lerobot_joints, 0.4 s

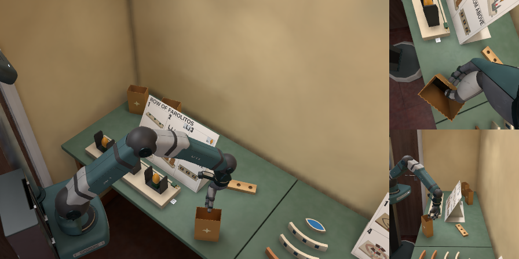R joints 12 42 87 59 -67, 534 -128 150, -47 -46 -75, 37 67 -64, 20, tips 15 29 124, 24 64 125, 6 65 125. Torso joints 688. Base. Camera 42 -846 1451, 35 61 -70, 88 -48 2
{"j1.pos": 12.2, "j2.pos": 42.5, "j3.pos": 87.3, "j4.pos": 59.0, "j5.pos": -66.6, "grip.pos": 21, "thumb_x.pos": 15.3, "thumb_y.pos": 29.2, "thumb_z.pos": 123.6, "index_x.pos": 23.8, "index_y.pos": 64.4, "index_z.pos": 125.1, "middle_x.pos": 6.3, "middle_y.pos": 64.7, "middle_z.pos": 124.9, "t1.pos": 687.7, "forward.pos": 0.0, "left.pos": 0.0, "turn_left.pos": 0.0}

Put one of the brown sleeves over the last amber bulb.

{"j1.pos": 12.3, "j2.pos": 43.4, "j3.pos": 87.7, "j4.pos": 57.5, "j5.pos": -66.7, "grip.pos": 11, "thumb_x.pos": 15.4, "thumb_y.pos": 32.9, "thumb_z.pos": 123.9, "index_x.pos": 23.8, "index_y.pos": 58.3, "index_z.pos": 125.4, "middle_x.pos": 6.3, "middle_y.pos": 58.3, "middle_z.pos": 125.2, "t1.pos": 687.7, "forward.pos": 0.0, "left.pos": 0.0, "turn_left.pos": 0.0}
